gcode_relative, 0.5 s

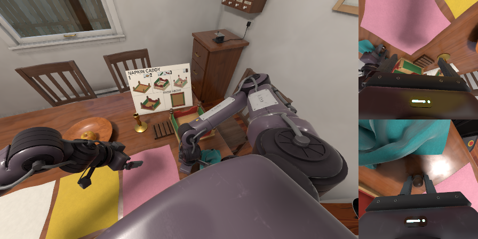R 253 -180 15, 0 1 -100, -58 81 0, 32. L 388 30 184, 17 -39 -91, 92 39 0, 110. Base. Head -33 52. Camera 118 -41 672, 51 -33 -79, -54 -84 0

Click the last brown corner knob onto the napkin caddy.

T1 G91 G1 X-0.3 Y-0.3 Z5.8 A0.0 B0.0 C0.0 S0.0
